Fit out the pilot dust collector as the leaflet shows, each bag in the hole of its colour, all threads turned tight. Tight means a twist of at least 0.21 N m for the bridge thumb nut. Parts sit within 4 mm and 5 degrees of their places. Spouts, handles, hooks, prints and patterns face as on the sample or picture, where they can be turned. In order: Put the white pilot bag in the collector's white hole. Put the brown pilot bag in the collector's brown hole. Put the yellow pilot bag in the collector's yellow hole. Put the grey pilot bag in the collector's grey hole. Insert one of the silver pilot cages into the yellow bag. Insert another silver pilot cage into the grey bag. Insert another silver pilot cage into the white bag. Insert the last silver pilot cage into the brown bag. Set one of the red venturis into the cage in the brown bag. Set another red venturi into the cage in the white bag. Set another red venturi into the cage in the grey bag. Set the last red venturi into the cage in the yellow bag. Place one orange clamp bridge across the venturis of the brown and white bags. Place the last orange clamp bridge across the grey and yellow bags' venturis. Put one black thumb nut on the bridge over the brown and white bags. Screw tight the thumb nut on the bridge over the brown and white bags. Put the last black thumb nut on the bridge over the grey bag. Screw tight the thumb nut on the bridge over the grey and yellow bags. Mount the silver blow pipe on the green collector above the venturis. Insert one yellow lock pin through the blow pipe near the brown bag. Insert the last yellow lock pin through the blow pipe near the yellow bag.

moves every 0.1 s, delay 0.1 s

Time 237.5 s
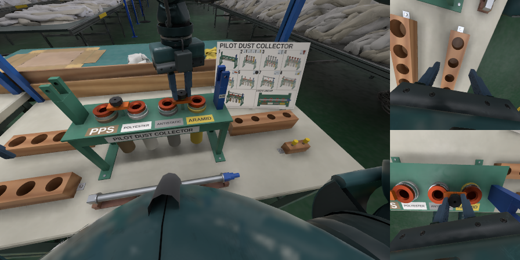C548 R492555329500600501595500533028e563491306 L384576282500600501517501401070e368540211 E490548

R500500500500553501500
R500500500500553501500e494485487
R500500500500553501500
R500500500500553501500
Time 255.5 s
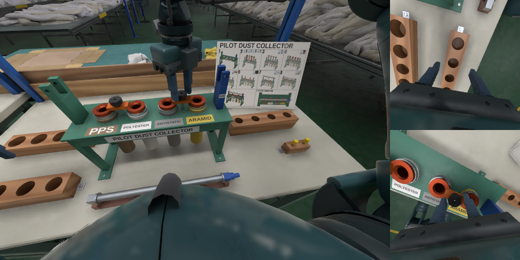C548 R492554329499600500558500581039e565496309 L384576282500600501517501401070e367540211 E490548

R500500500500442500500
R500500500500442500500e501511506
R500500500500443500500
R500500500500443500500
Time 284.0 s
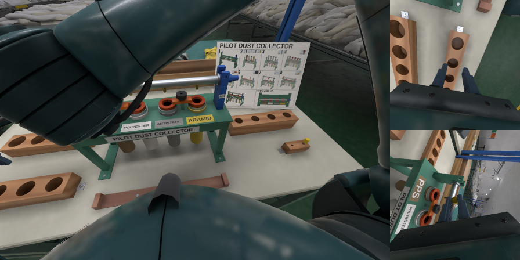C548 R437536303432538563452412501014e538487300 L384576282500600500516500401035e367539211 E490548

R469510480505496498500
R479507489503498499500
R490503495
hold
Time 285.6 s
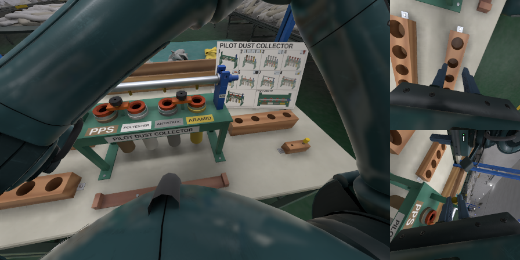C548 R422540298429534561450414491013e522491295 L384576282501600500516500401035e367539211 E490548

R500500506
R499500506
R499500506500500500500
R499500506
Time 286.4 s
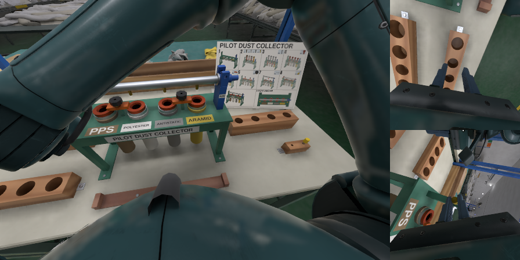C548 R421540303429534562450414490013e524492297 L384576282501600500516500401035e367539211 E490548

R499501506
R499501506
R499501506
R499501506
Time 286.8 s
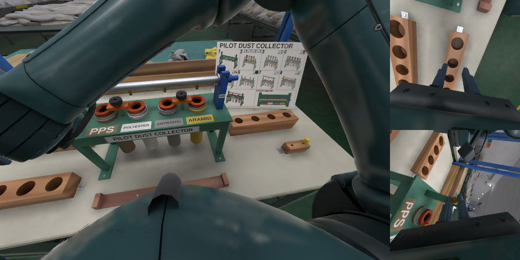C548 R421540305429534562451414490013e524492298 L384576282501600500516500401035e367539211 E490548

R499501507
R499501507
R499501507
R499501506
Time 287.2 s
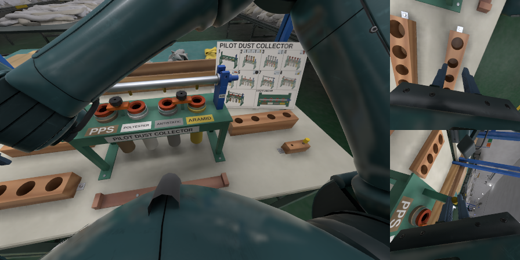C548 R421540308429534562451414490013e525493299 L384576282501600500516500401035e367539211 E490548

R499501506
R499501506
R499501507
R500500501500500500500
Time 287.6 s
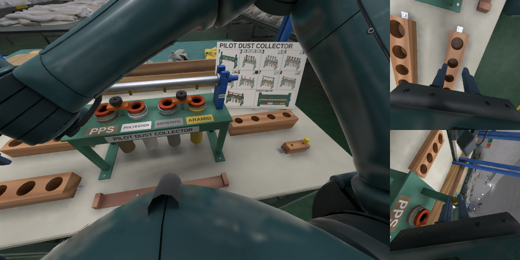C548 R420540309428534561451414490013e525493300 L384576282501600500516500401035e367539212 E490548

R499501500
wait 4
R499501501500500500520
hold
hold
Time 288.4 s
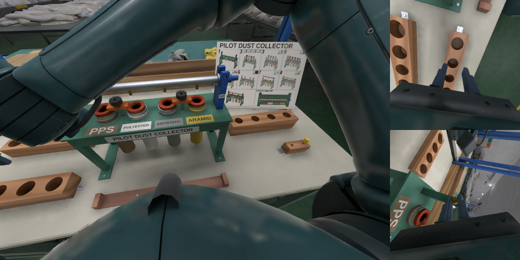C548 R420540309429533561451414490013e525493299 L384576282501600500516500401035e367539211 E490548

hold
hold
hold
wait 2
R500500499
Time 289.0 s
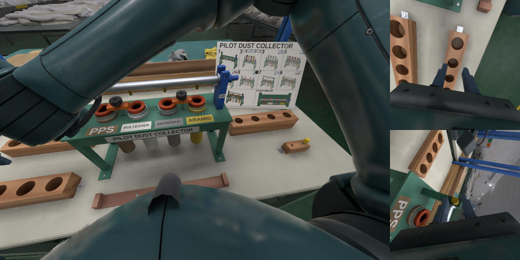C548 R420540309429534561451414490033e525493299 L384576282501600500516500401035e367539211 E490548

R501500492
R503500484
R507500482
R511501487499500500500
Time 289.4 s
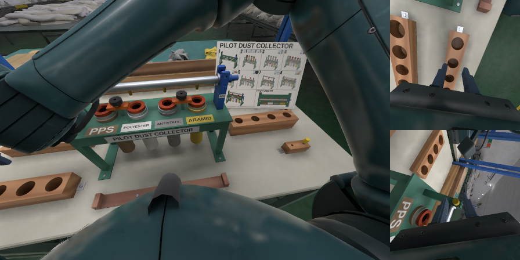C548 R421540306429534561451414490033e524493298 L384576282501600500516500401035e367539211 E490548

R524503495498499499500
R537504501497498499500
R547505506496498499500e544495514
R551507508495498499500e551496513
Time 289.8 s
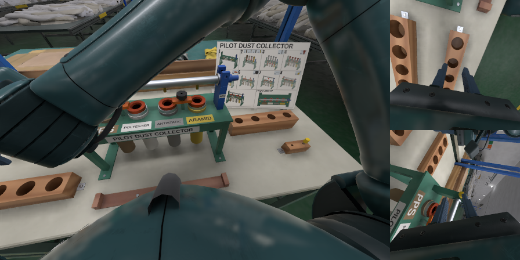C548 R431541303428536559450414491033e532491301 L384576282501600500516500401035e367539211 E490548

R554507509494498498500
R554507509493497498500
R553507509491496498500e568507505
R554508510490496497500e572508496
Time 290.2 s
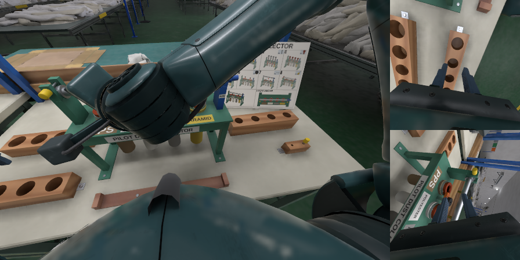C548 R453544306427542553449414497033e556491306 L384576282501600500516500401035e367539211 E490548

R555508510489496497500e575509487
R554508509488495496500e573510477
R551507508488495496500e566508470
R548506507487495496500e558508465
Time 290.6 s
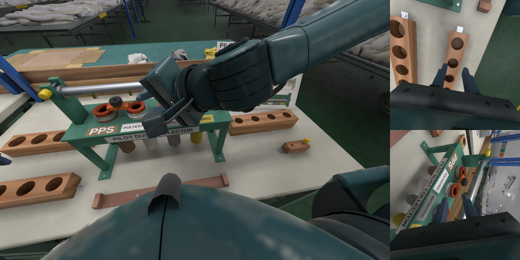C548 R476548310426553541445417506033e587495301 L384576282501600500516500401035e367539211 E490548

R545505507487495496500e550518470
R543504507487495495500e545531478
R544505506486495494500e538537483
R546505505484494493500e532536483
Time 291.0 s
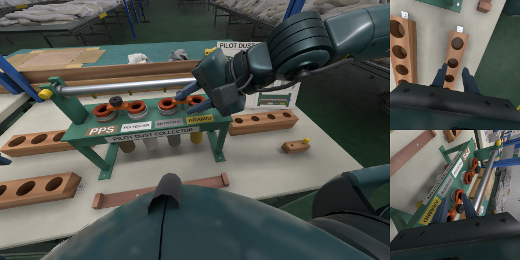C548 R496549314427563526440422517033e610503289 L384576282501600500516500401035e367539211 E490548

R548506505484494493500e525531483
R548510504483494492500
R547515504483494492500
R547518505483493491500
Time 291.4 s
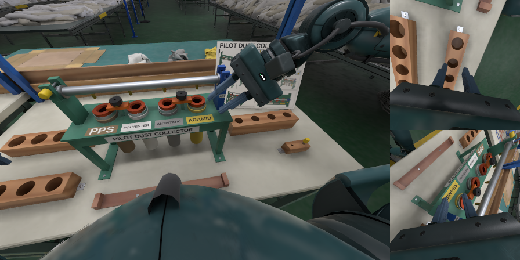C548 R516552316432573505431433530033e621517282 L384576282501600500516500401035e367539211 E490548

R547521506483494490500
R548521507484494490500e502506499
R549522507484494489500e500502501
R551522508485494489500
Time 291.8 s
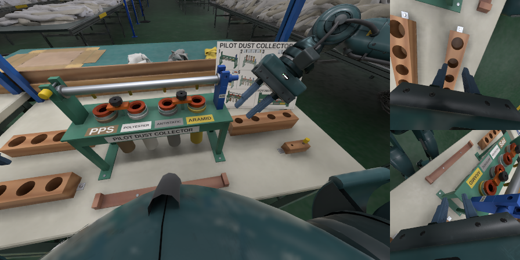C548 R535561319441579482422450538033e624523279 L384576282501600500516500401035e367539211 E490548

R552522508485495488500
R553522509486495489500
R554522510487495489500
R554522510488495490500e495500509
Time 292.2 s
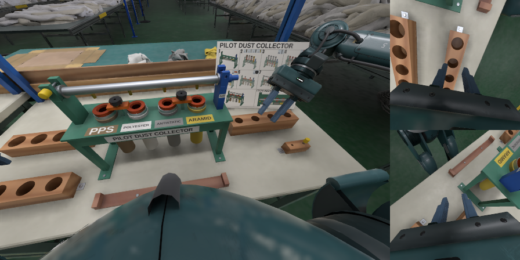C548 R557569322454580461413470540033e624525281 L384576282501600500516500401035e367539211 E490548

R553522510490496490500e494499510
R553522510492496491500e494501510
R553522510492496492500e493504512
R552522510493497493500e492504513
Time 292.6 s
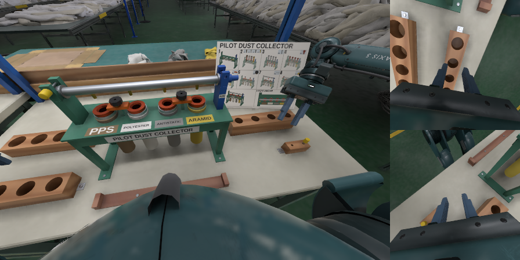C548 R579579326466577447409486539033e622526284 L384576282501600500516500401035e367539211 E490548

R551522510495497493500e491504515
R550522510495497494500e488505518
R545521508496498495500
R534517505497498496500
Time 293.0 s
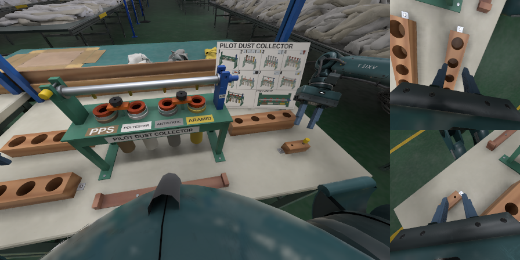C548 R601588330473575439407496536033e619528290 L384576282501600500516500401035e367539211 E490548

R522512502
R510506501499499497500
hold
hold
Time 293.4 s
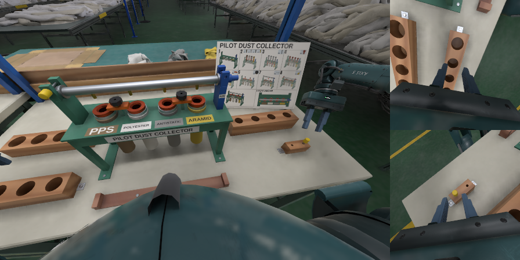C548 R611593331477574437406500535033e616531294 L384576282501600500516500401035e367539211 E490548

R499501500
R498505496
R497510491
R496513488
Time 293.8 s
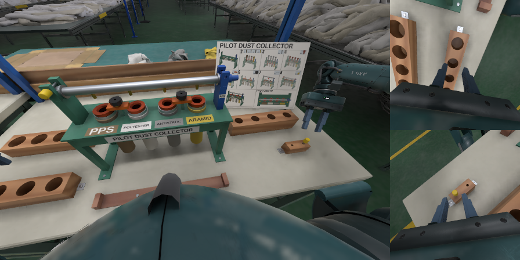C548 R611594330478574436406501534033e616531294 L384576282501600500516500401035e367539211 E490548

R495515488
R495514489
R496511491499500500500e505507494
hold
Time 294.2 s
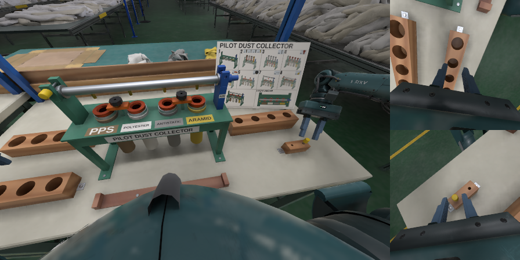C548 R609600325478574436406501534033e619533290 L384576282501600500516500401035e367539211 E490548

hold
R500500500
R500500500500500500475
hold
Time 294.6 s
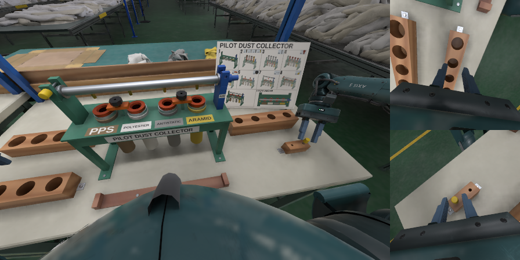C548 R608601324478573436406502534033e620534289 L384576282501600500516500401035e367539211 E490548

hold
hold
hold
hold
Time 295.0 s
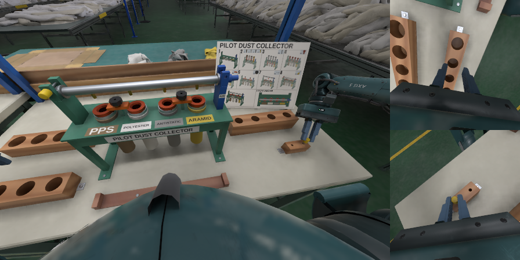C548 R608601324478573436406502534014e620534289 L384576282501600500516500401035e367539211 E490548

R500495500
R500486500
R500478500
R499474500501500500500
R493471501502499500500
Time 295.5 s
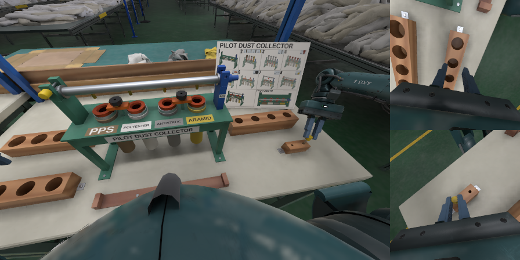C548 R608596324478574436406502535014e621533288 L384576282501600500516500401035e367539211 E490548

R484467503504498499500
R476462506506497499500
R471458508509496499500
R470457510511494498500
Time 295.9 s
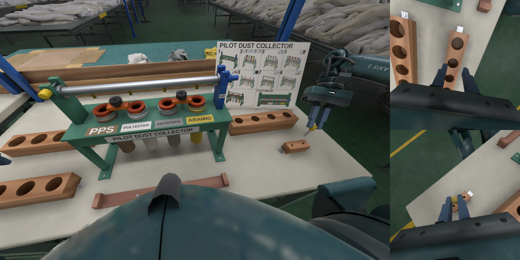C548 R602582326480578440405501532014e622529285 L384576282501600500516500401035e367539211 E490548

R471457512513493497500
R475459512515492496500e494479502
R479463511516491496500e495480499
R482468510516491496500
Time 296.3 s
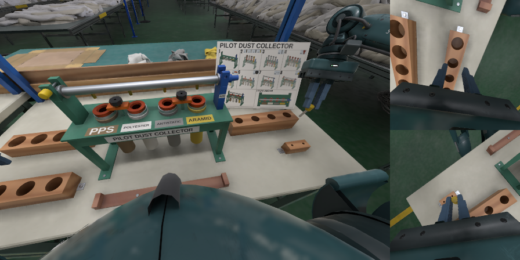C548 R590564331489588455403499522014e621521285 L384576282501600500516500401035e367539211 E490548

R483472509516491495500
R483476506516490495500
R483479503515490494500
R482483501515490494500
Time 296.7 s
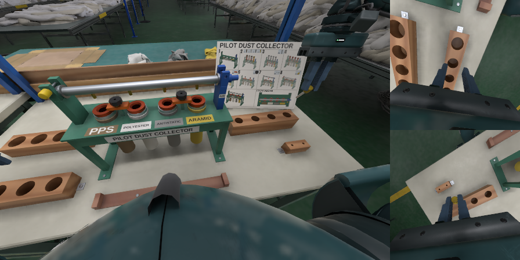C548 R583552334501597476400503509014e619515284 L384576282501600500516500401035e367539211 E490548

R481486499515490493500
R481489497515490493500
R481491496514490492500
R481492495514490492500
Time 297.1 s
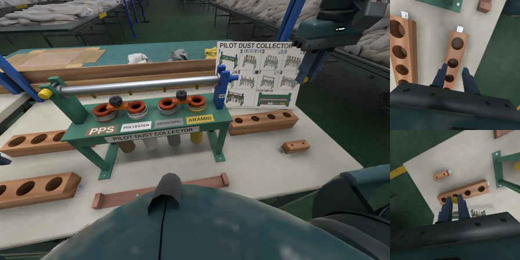C548 R575545334512599499401512495014e618511283 L384576282501600500516500401035e367539211 E490548

R482494494514490492500e496489497
R482495494514490491500
R482496493513491490500
R482497493513491490500
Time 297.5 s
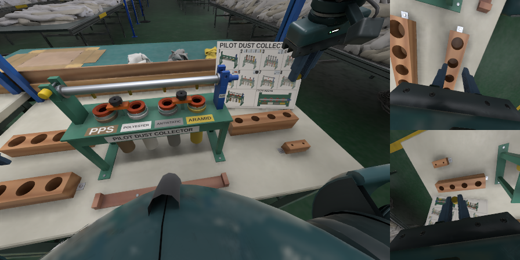C548 R567542332523595523405527485014e617507282 L384576282501600500516500401035e367539211 E490548

R482497493513491490500
R481497492513491489500
R480497491513491488500
R480497490512491488500
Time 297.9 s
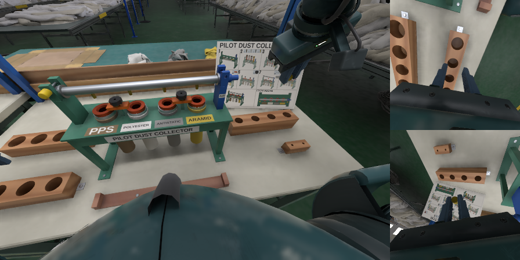C548 R558541329533584544413545479014e612501284 L384576282501600500516500401035e367539211 E490548

R479497490512492488500e474470502
R478498489512493488500e467464500
R476498487512493487500e460466503
R472499485512493487500e449466503
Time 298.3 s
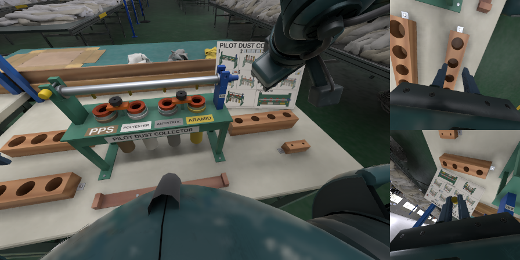C548 R549540324540567562425563479014e601490285 L384576282500600500516500401035e367539211 E490548

R468499483512493487500e436462497
R464500481511494487500e426465495
R460501478510495488500e419474494
R462502481508496490500e426481485
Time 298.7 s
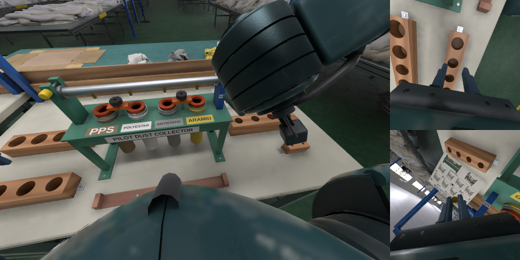C548 R536539317544547577441579485014e576475285 L384576282500600500516500401035e367539211 E490548

R470502488505497493500e445489482
R483502495502499496500e470496490
R493501499
hold
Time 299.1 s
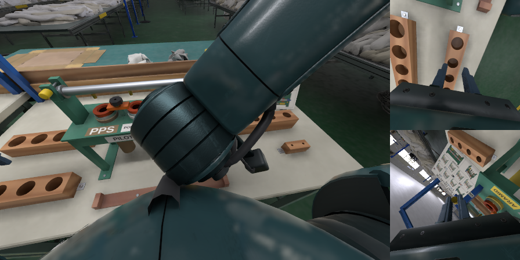C548 R523540311545535582451587490014e552469280 L384576282501600500516500401035e367539211 E490548

hold
hold
R500500501
R499500503
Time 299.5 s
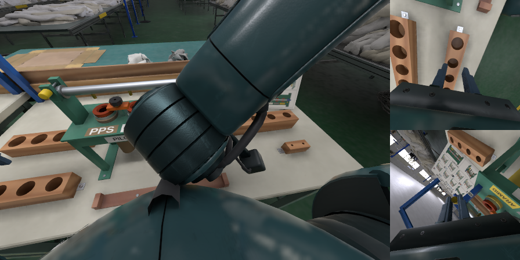C548 R523540311545535582451587490014e551469280 L384576282501600500516500401035e367539211 E490548

R498500505
R499500506
R499500506501500500500
R499500506
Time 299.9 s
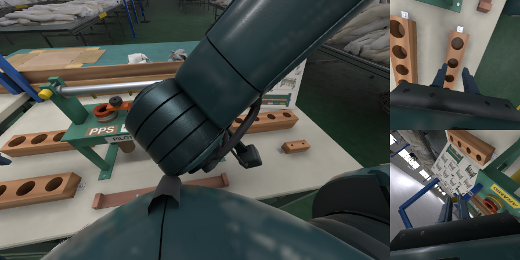C548 R522540313545535582451587490014e551470281 L384576282501600500516500401035e367539211 E490548

R499500506
R499500506
R499500506
R499500506
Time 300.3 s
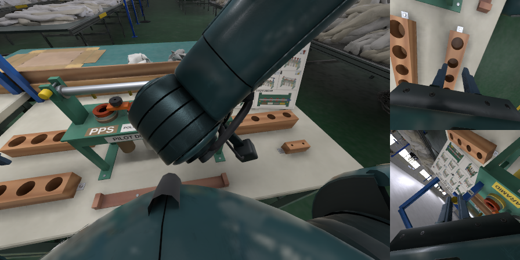C548 R522540316546535582451587491014e551470282 L384576282501600500516500401035e367539211 E490548

R499500506
R499500505
R499500505
R499500506
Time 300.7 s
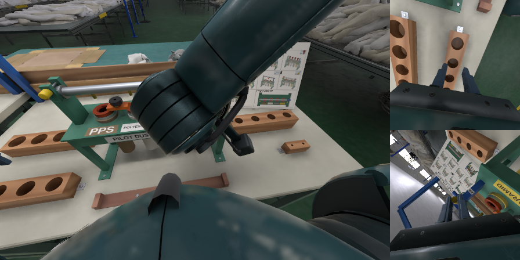C548 R522540318546535582451587491014e552471283 L384576282501600500516500401035e367539211 E490548

R499500506
R499500506
R499499505
R499499506
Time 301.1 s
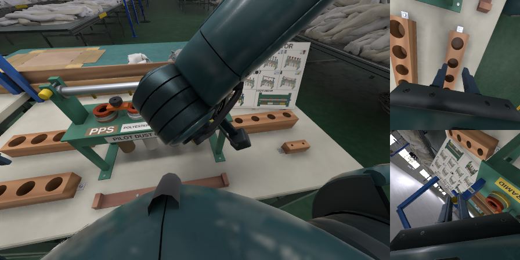C548 R521540321545535582451587491014e552471284 L384576282501600500516500401035e367539211 E490548

R499500506
R499500506
R499500505
R499500505
